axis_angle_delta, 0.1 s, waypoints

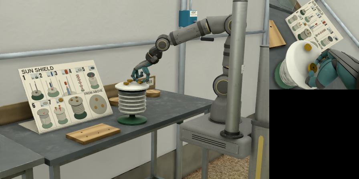R 397 194 1028, -1 0 -100, 96 29 -1, 11, tips 15 23 90, 14 56 92, 6 38 53. Base. Camera -687 1349 1355, 68 -70 -22, -72 -70 0

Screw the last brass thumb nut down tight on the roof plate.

position: -0.2 -0.1 0.0; rotation: -0.01 -0.01 -1.00 39.8; gripper: 0.0; thumb: 0.0 0.5 -0.1; index: 0.1 -0.9 -0.3; middle: 0.0 0.0 0.0
base: 0.0 -0.1 0.0
